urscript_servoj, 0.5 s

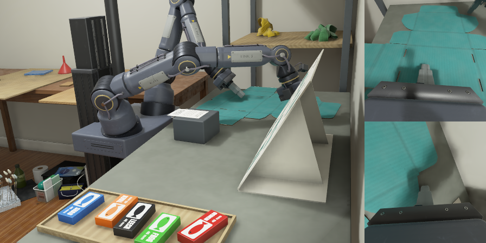R joints -18 73 13 28 -43 66 -39, 744 -3 823, 42 0 -91, 84 -38 39, 0. L joints -2 12 9 139 -125 32 116, 449 195 827, 74 5 -67, -2 -100 -9, 0. Torso joints 358. Base. Camera 942 -1290 1237, -44 84 -31, 89 45 -6
servoj([-0.3134, 1.2748, 0.2296, 0.4860, -0.7424, 1.1503, -0.6765]) # right
rq_move(255) # right
servoj([-0.0408, 0.2166, 0.1504, 2.4177, -2.1903, 0.5537, 2.0233]) # left
rq_move(255) # left
set_torso([0.358])
set_base([0.000, 0.000, 0.0000])

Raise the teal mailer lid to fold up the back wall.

servoj([-0.3058, 1.2846, 0.2255, 0.5004, -0.7437, 1.1278, -0.6687]) # right
servoj([0.0063, 0.3077, 0.1638, 2.4311, -2.3506, 0.6206, 2.1617]) # left
rq_move(254) # left
set_base([0.000, 0.000, 0.0002])
